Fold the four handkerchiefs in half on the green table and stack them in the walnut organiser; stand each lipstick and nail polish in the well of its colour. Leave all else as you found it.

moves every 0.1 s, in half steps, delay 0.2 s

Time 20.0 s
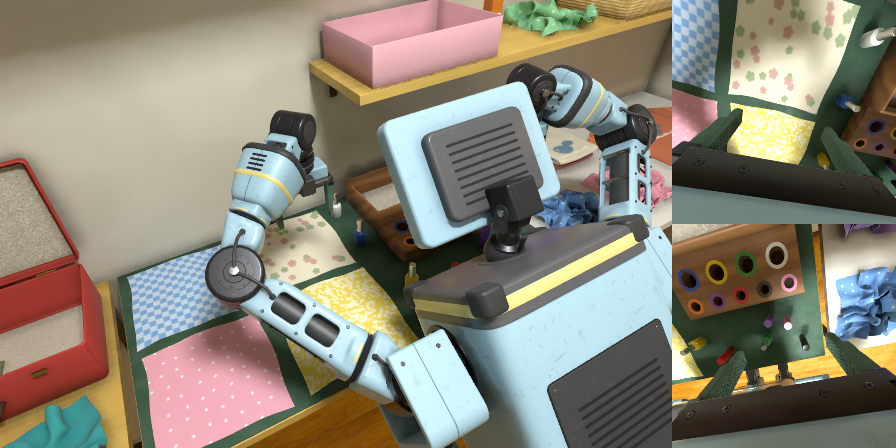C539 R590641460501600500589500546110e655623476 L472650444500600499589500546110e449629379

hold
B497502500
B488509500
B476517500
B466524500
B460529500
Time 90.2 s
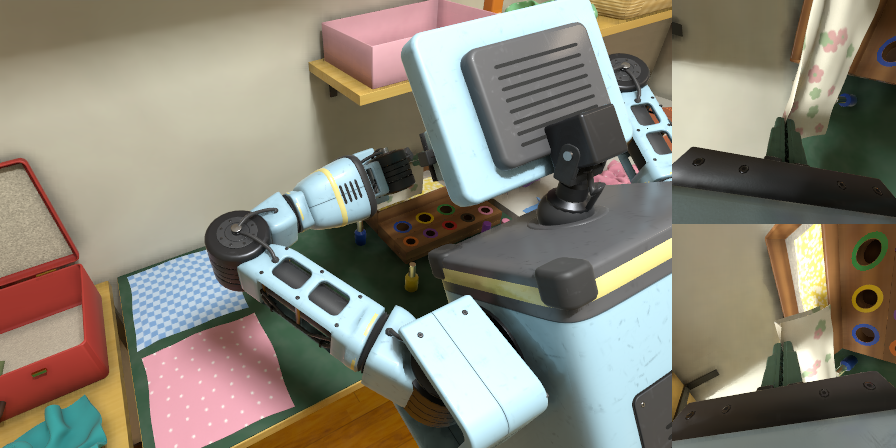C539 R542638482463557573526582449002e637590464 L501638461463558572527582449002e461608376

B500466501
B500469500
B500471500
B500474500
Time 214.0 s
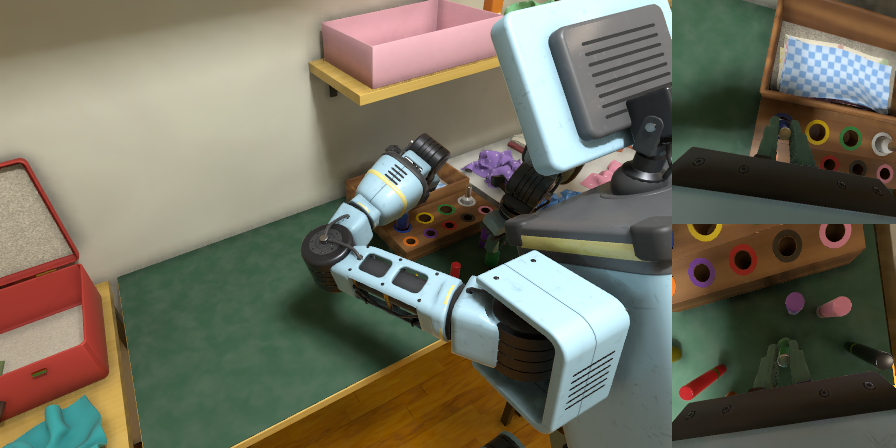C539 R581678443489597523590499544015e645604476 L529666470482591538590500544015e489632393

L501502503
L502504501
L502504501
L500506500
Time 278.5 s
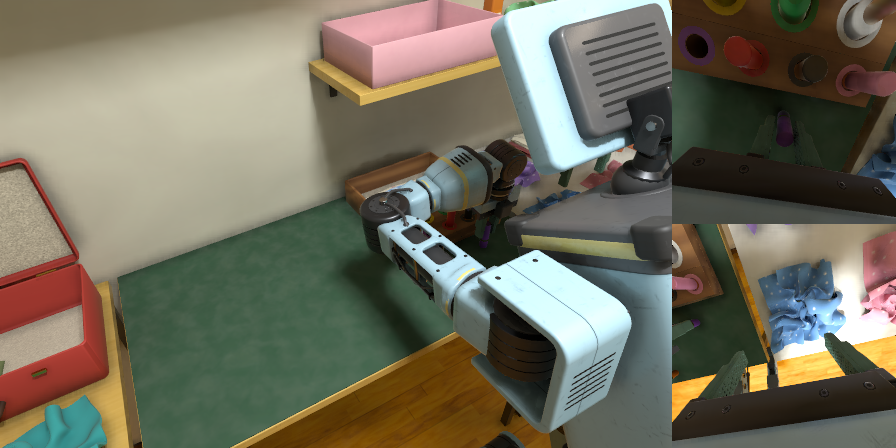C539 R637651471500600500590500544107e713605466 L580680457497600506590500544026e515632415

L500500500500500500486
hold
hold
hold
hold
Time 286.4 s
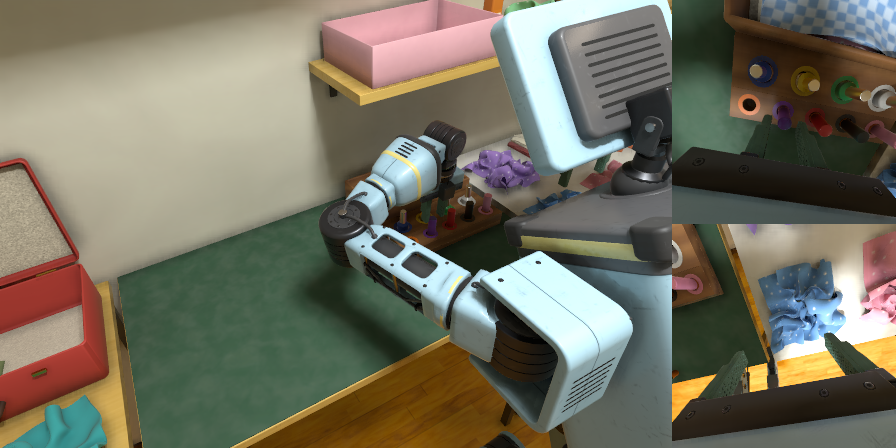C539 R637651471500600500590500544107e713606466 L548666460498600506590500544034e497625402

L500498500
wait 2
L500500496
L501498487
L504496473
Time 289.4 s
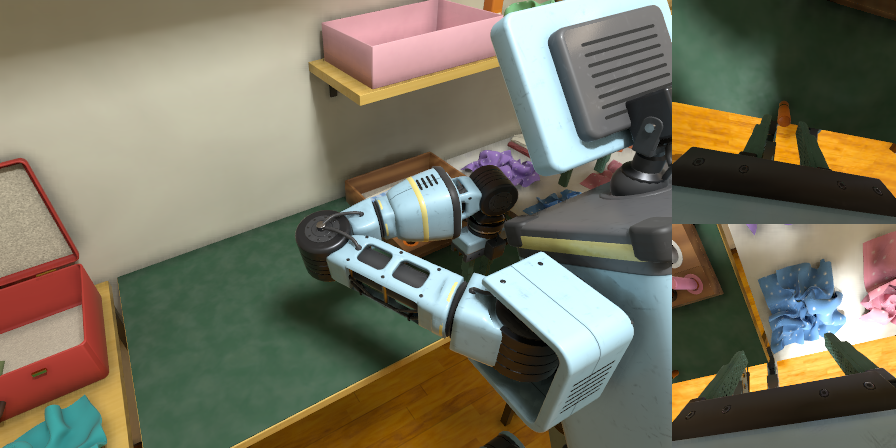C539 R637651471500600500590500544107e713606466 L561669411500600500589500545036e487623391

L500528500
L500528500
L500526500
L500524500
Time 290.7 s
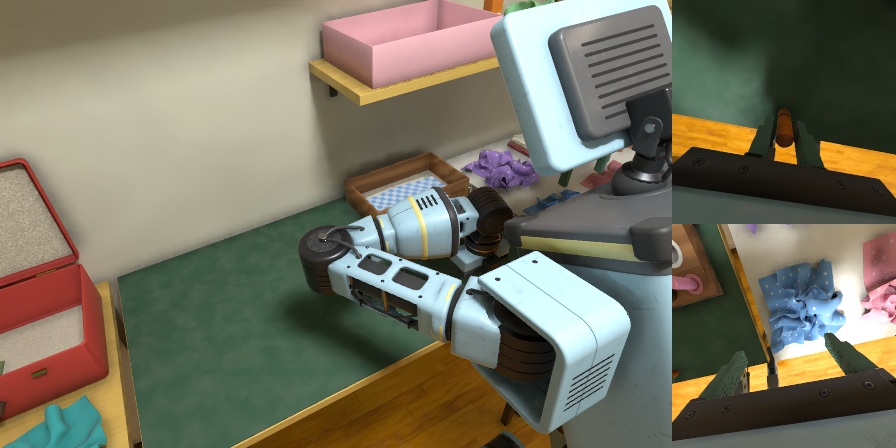C539 R637651471500600500590500544107e713606466 L561680410500600499589501545026e487631391

L500500500500500500487
hold
hold
hold
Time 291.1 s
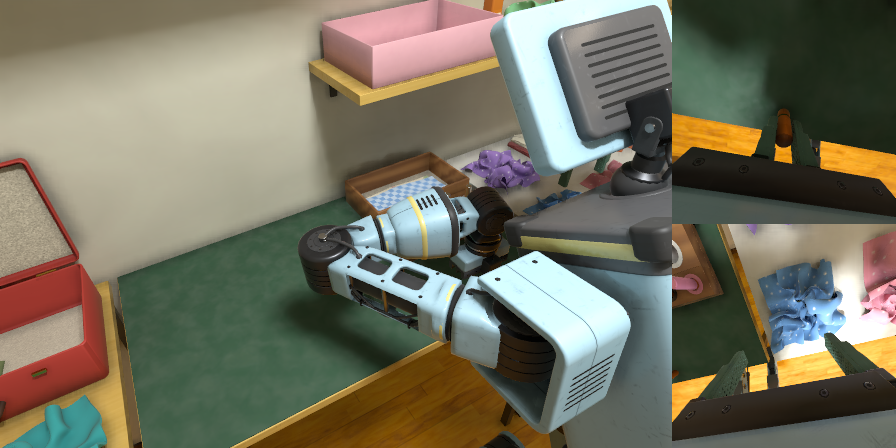C539 R637651471500600500590500544107e713606466 L561680410500600499589501545019e487631391

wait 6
L502498501
L502494501501502498500
L500490500
L499484502
L495476506
L492468514
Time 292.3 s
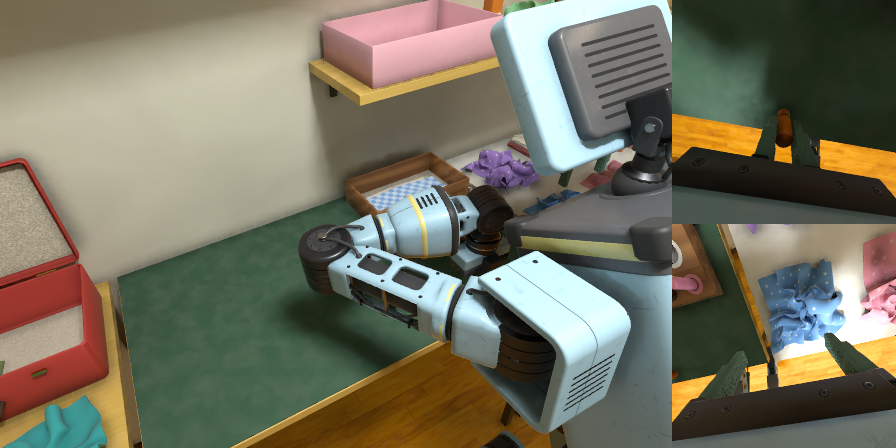C539 R637651471500600500590500544107e713606466 L562679410500600500590500544019e487630390

L481460527
L472456538
L467466544
L468478545
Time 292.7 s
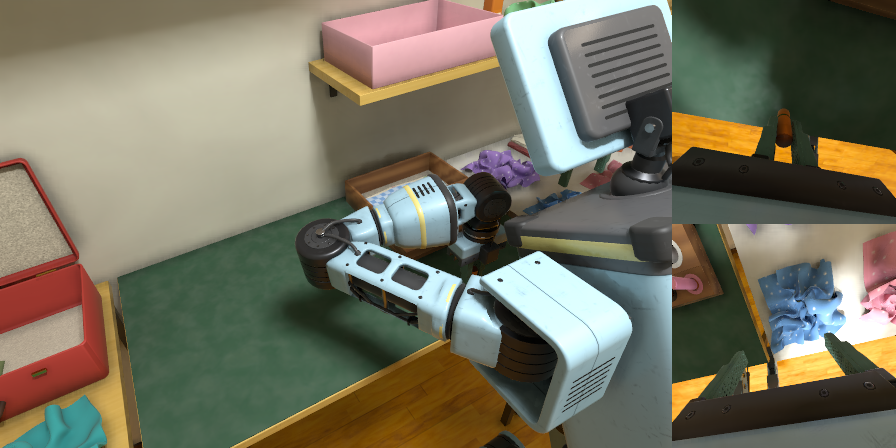C539 R637651471500600500590500544107e713606466 L559671415501600500590500544019e486625389

L468486547
L464488550
L463490551e499490497
L465492552e502486501
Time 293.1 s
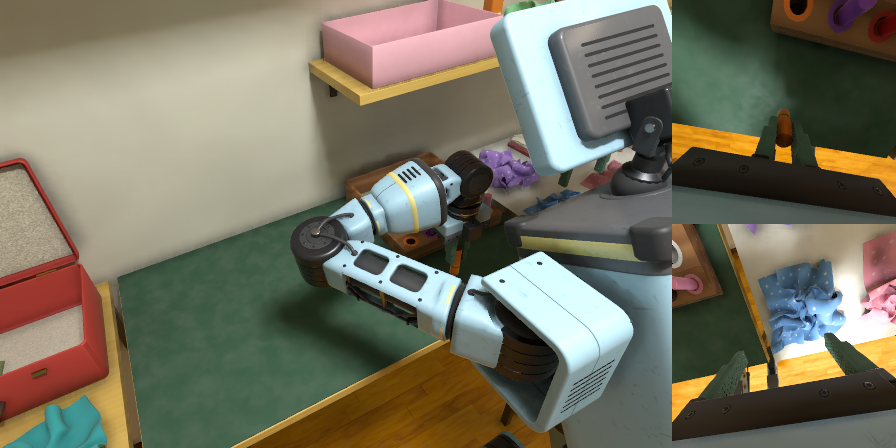C539 R637651471500600500590500544107e713606466 L551666425501600499590500544019e485624388

L467494553e503494503
L468496551
L468500551
L470500552
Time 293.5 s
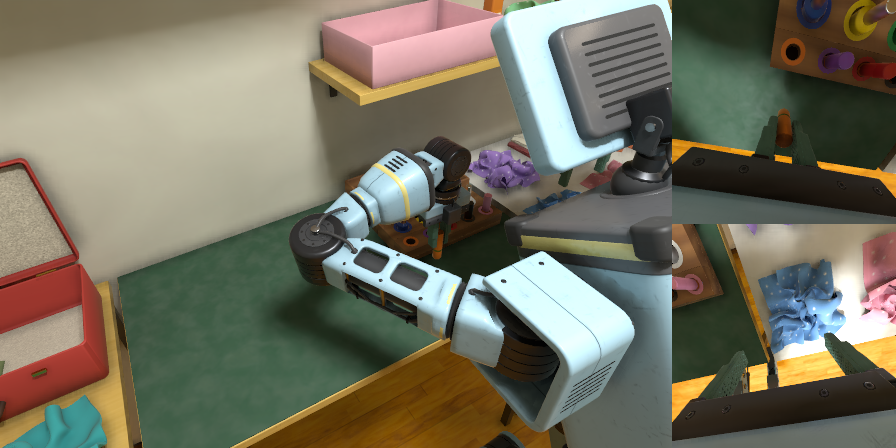C539 R637651471500600500590500544107e713605466 L544664436501600499590500544019e485622388

L470502550
L473504549
L476508542
L483512532
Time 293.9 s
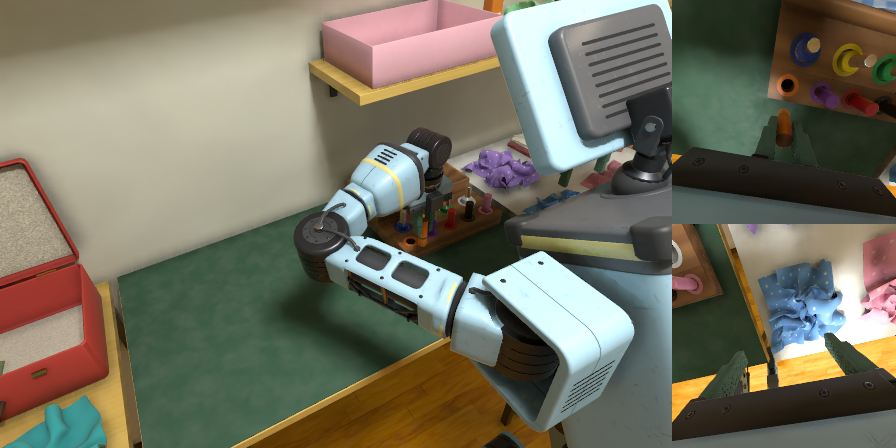C539 R637651471500600500590500544107e713605466 L537665447501600499590500544019e487623391

L490510522
L493508515
hold
hold
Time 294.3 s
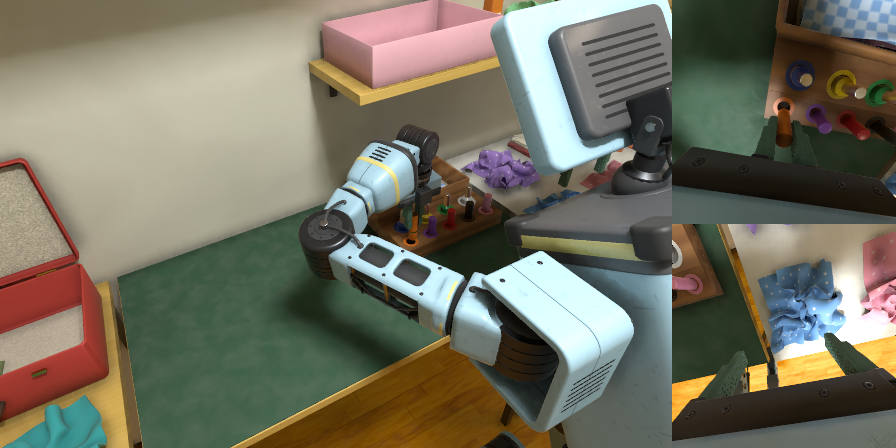C539 R637651471500600500590500544107e713605466 L534667454501600500590500544019e489624393

hold
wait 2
L498502499
L498502499501500503500
L501504498
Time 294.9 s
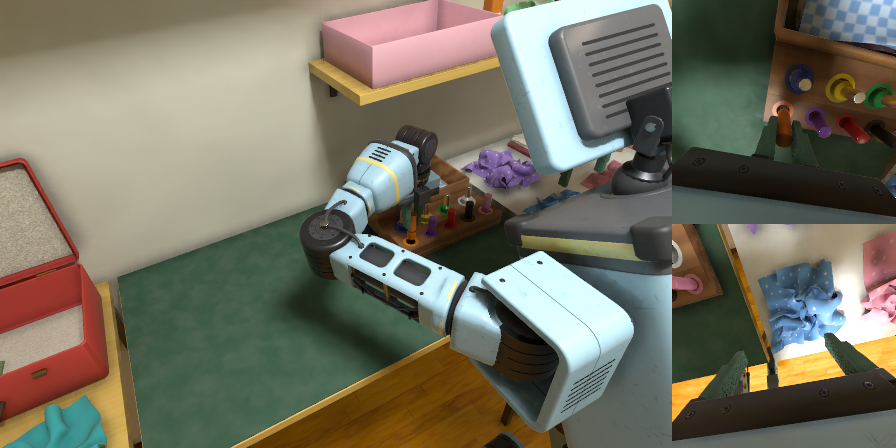C539 R637651471500600500590500544107e713605466 L534667454501600500590500544019e489624393

L500504500
L500504500
L500506500
L500506500
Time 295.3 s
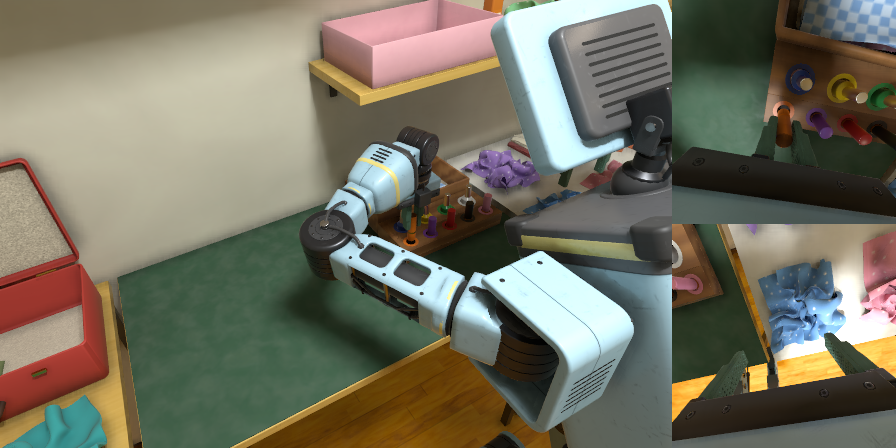C539 R637651471500600500590500544107e713605466 L534668454499600500590500544019e489624393

L500508500
L500508500
L500510500
L500510500
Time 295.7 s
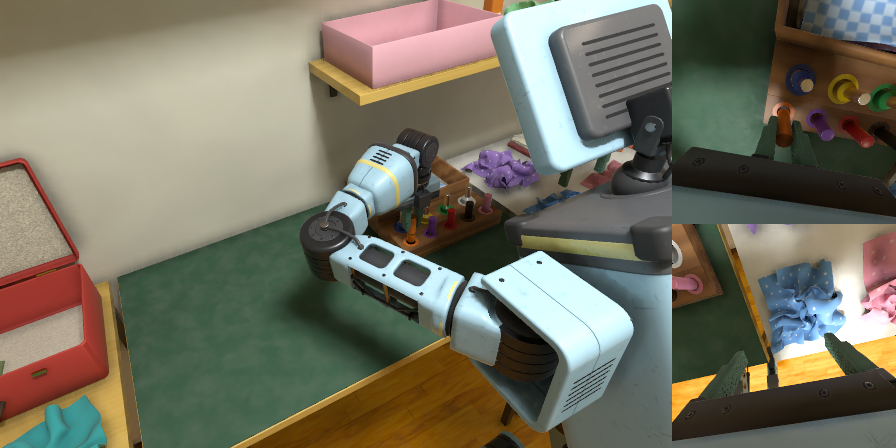C539 R637651471500600500590500544107e713605466 L534670454499600500590500544019e489625393

L500510500
L500510500
L500512500
L500512500
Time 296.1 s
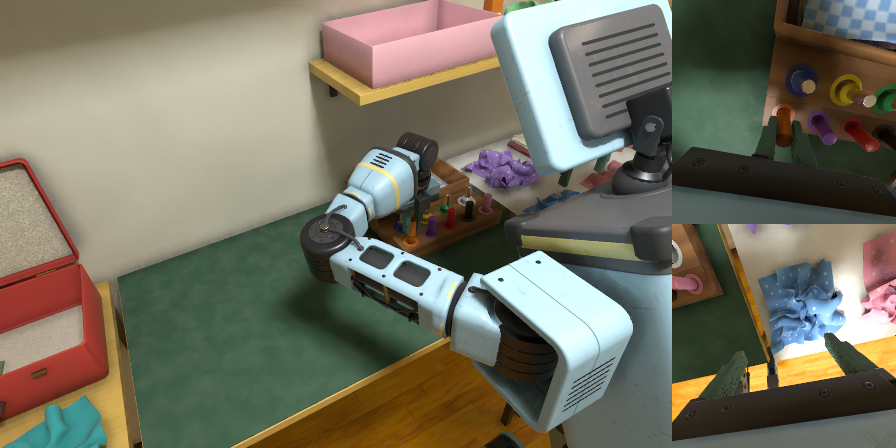C539 R637651471500600500590500544107e713605466 L534672454499600500590500544019e489626393

L500512500e497498497
L500512500
L500510500
L500512500
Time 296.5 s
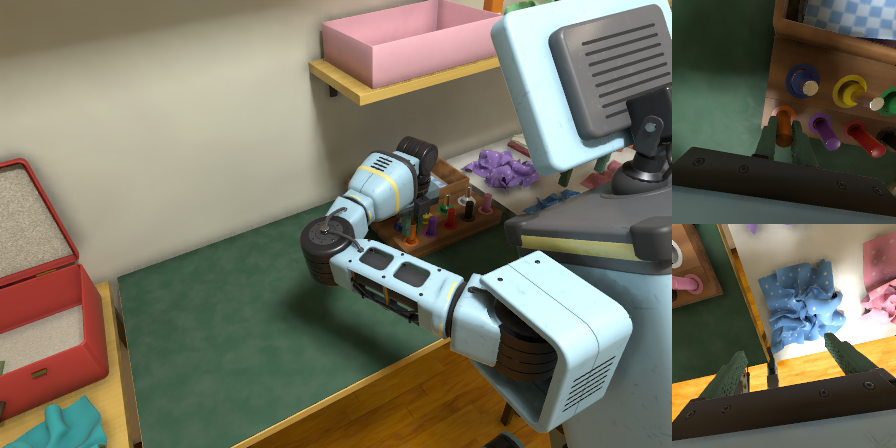C539 R637651471500600500590500544107e713606466 L534675454499600500590500544019e488627392

L499512502
L500510500
L500500500
hold
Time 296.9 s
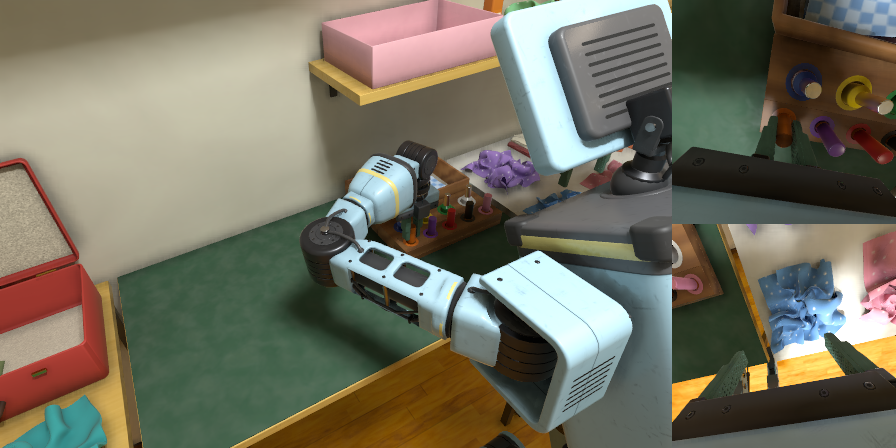C539 R637651471500600500590500544107e713605466 L534677454499600500590500544019e488628392

hold
hold
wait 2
L500500500500500500514
L500500500500498500503
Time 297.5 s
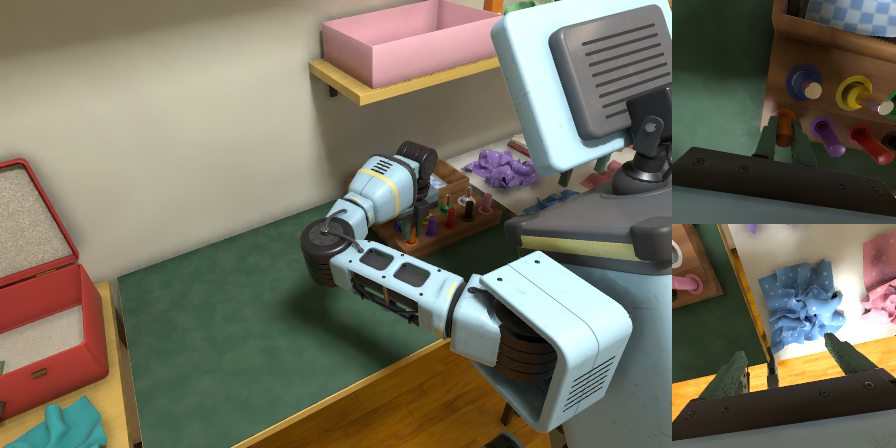C539 R637651471500600500590500544107e713605466 L534677454499600500590500544019e488628392

L500500500500498500509
hold
hold
hold
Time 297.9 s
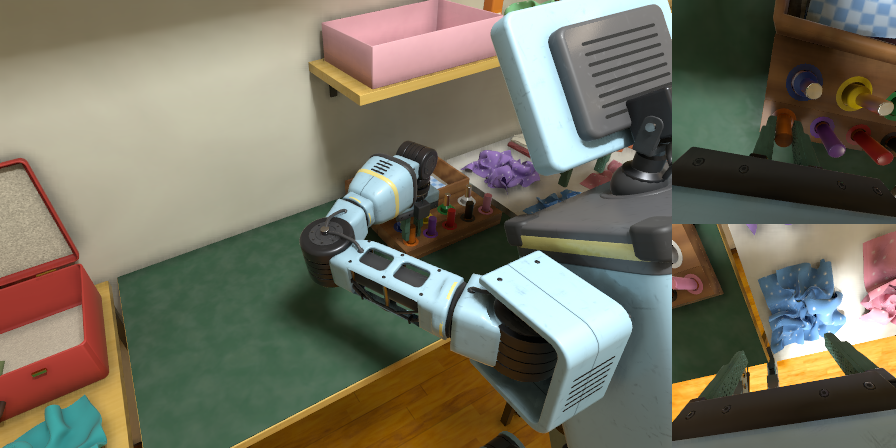C539 R637651471500600500590500544107e713605466 L534677454499600500589500545030e488628392

L500500500500502500504
L500496500
L500492500
L500480500
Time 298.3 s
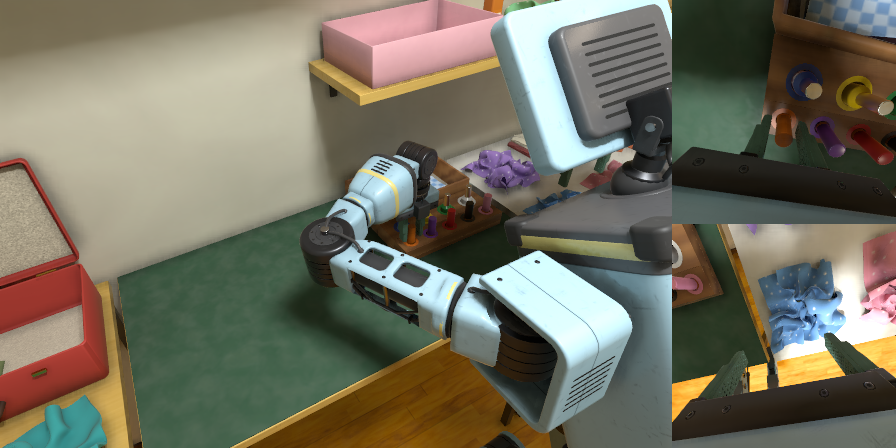C539 R637651471500600500590500544107e713605466 L534676454499600500590500544034e488628392

L500470500
L500466500
L500470500
L500470500
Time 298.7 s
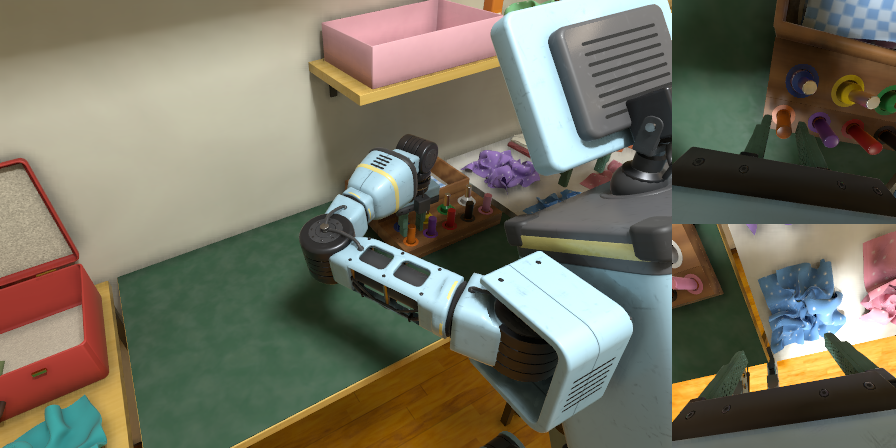C539 R637651471500600500590500544107e713605466 L534671454499600500590500544034e488625392

L500472500
L500480500
hold
hold
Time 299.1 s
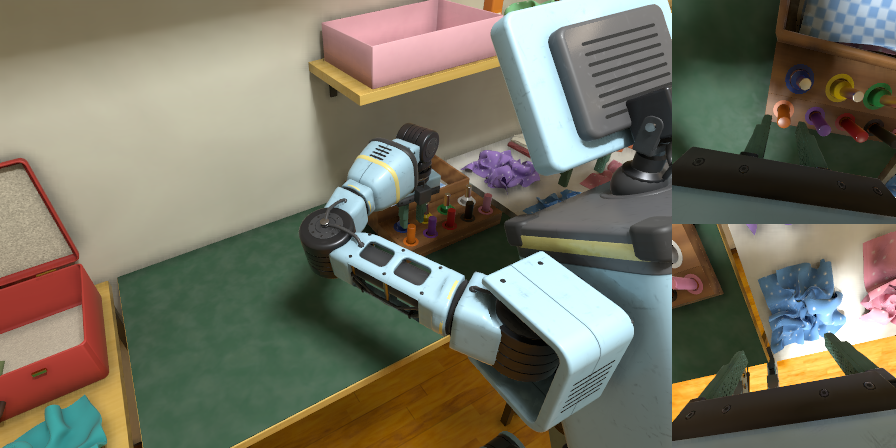C539 R637651471500600500590500544107e713605466 L534665454499600500590500544034e489623393

hold
L497498492500500500504
L492494483500500500505
L485488469502498501500
L480484458502500501507
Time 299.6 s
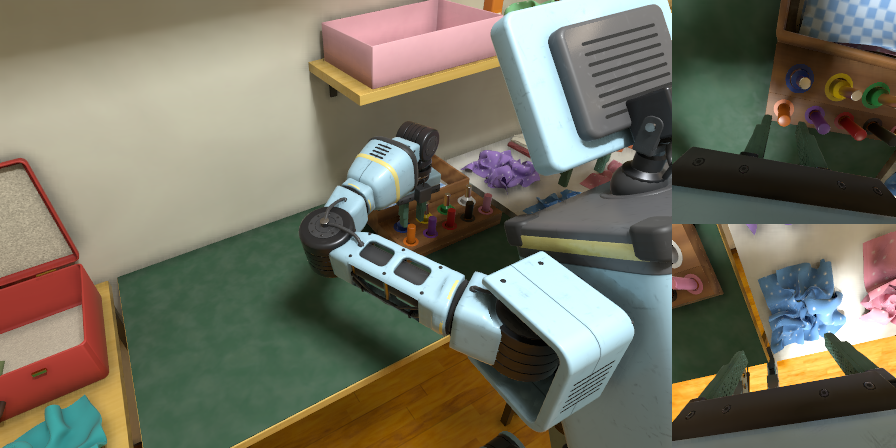C539 R637651471500600500590500544107e713605466 L533665453499600500590500544039e488623391

L471480443502500501500
L465478433503500499510e463486432
L460478429502500501500
L457480430500500500514
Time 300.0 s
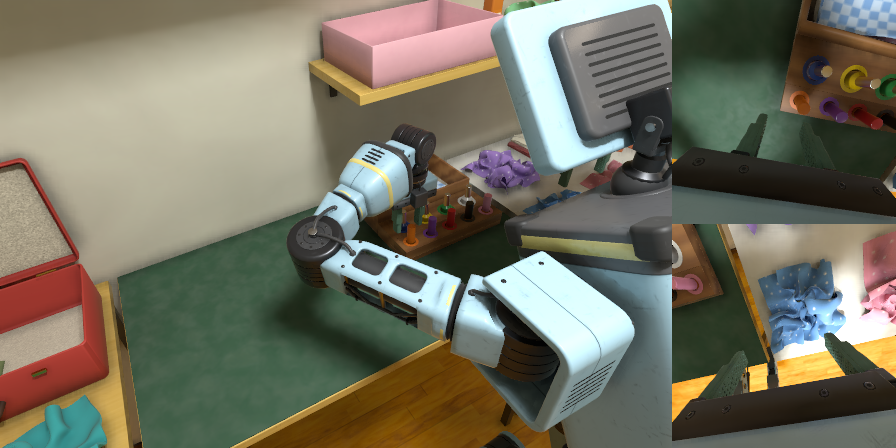C539 R637651471500600500590500544107e713605466 L528661443499600502590500544053e481621380

L456482432
L455482431500500500514
L455482431
L452482432498500499513
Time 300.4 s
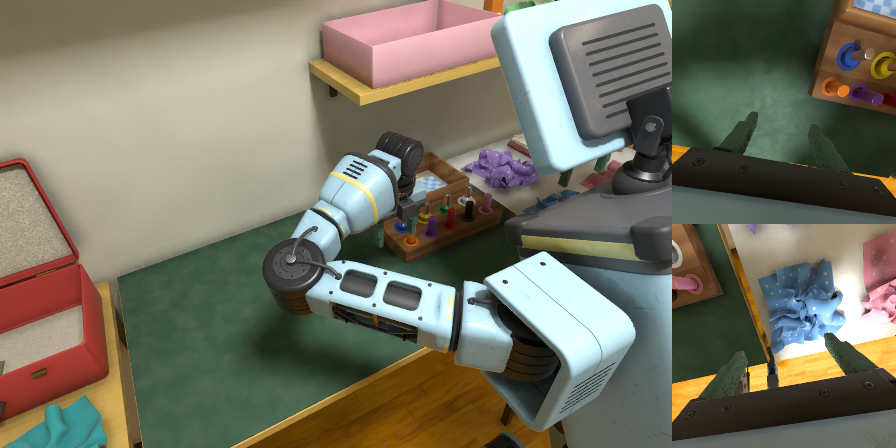C539 R637651471500600500590500544107e713605466 L520657430499600503590499544070e476620368

L448484435496500500500
L448486437496500500510
L455490444496500498500
L462492454496500498503
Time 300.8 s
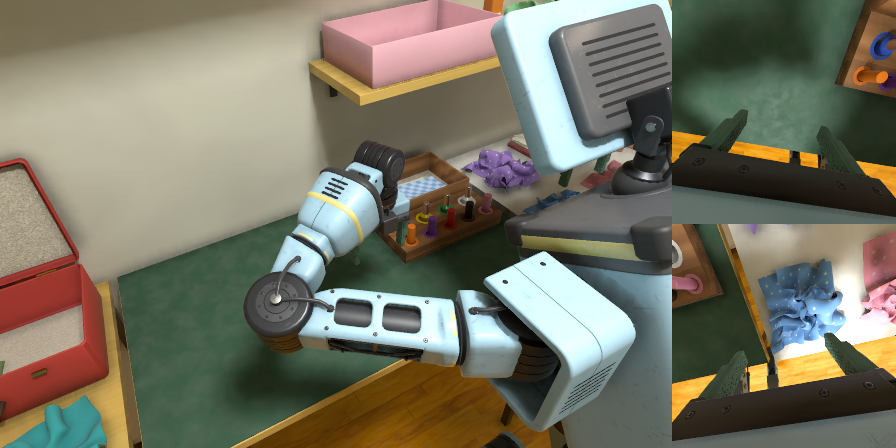C539 R637651471500600500590500544107e713605466 L508653413499600502590500544104e472620346

L473494468
L484496482
L493498492498500499500
hold
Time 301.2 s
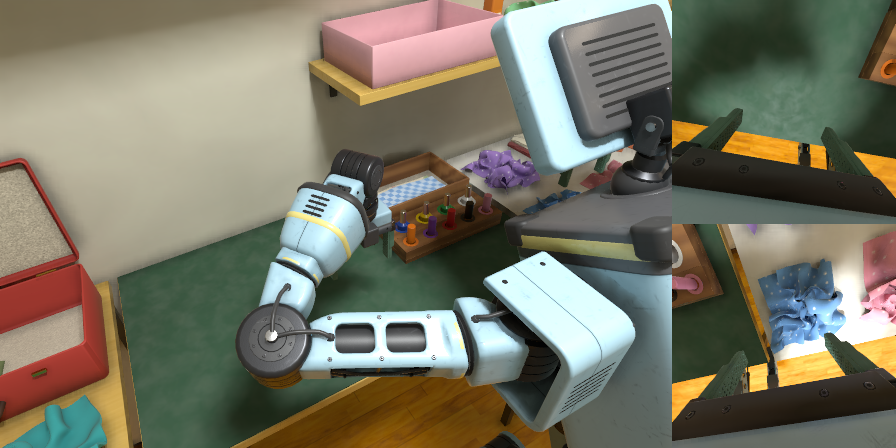C539 R637651471500600500590500544107e713605466 L501651404500600501590499544110e472620336

hold
hold
hold
hold
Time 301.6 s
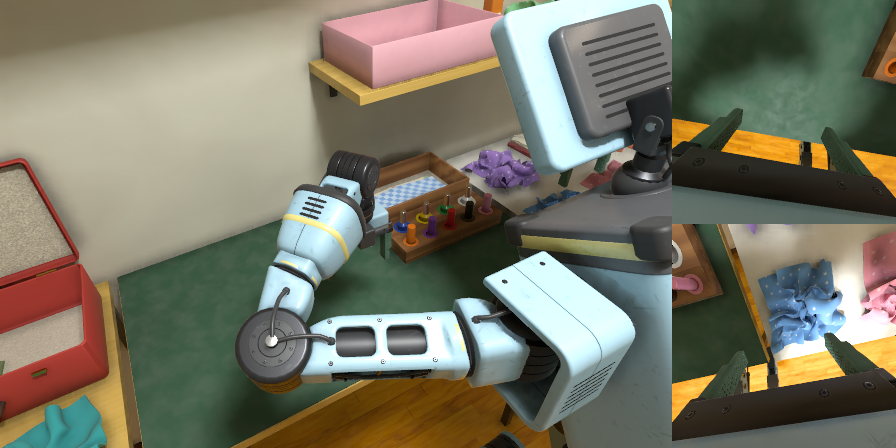C539 R637651471500600500590500544107e713605466 L500651404501600500590499544110e472620336

hold
hold
hold
hold
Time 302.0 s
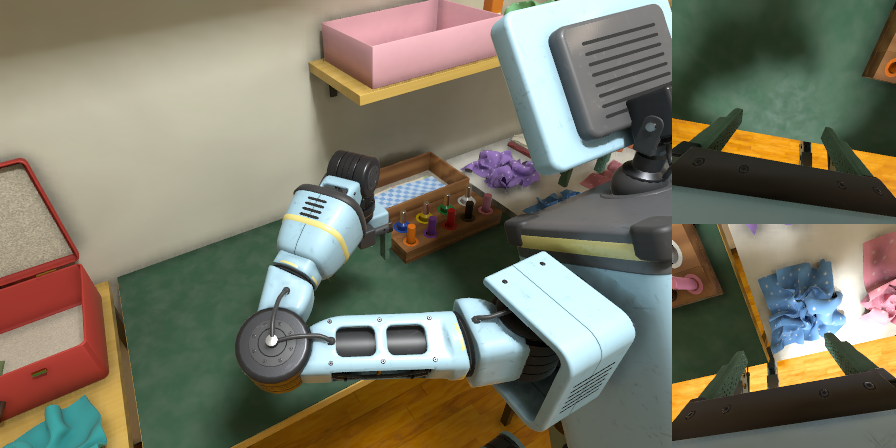C539 R637651471500600500590500544107e713605466 L500651404501600500590499544110e472620336

hold
hold
hold
hold
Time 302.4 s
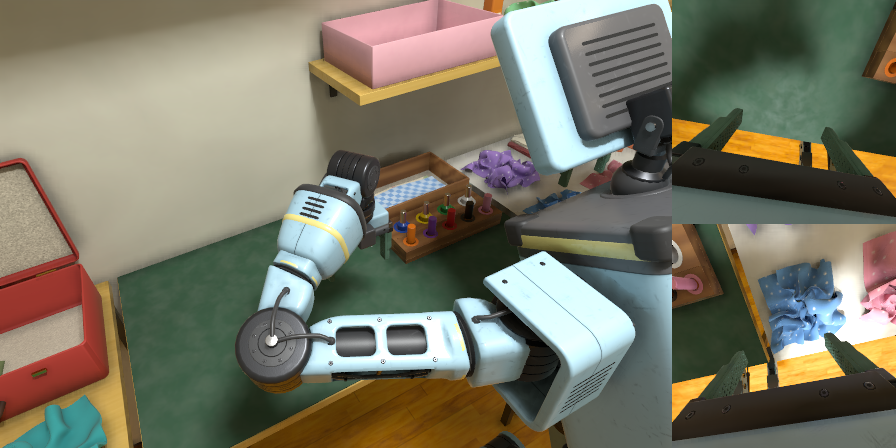C539 R637651471500600500590500544107e713605466 L500651404501600500590499544110e472620336

done
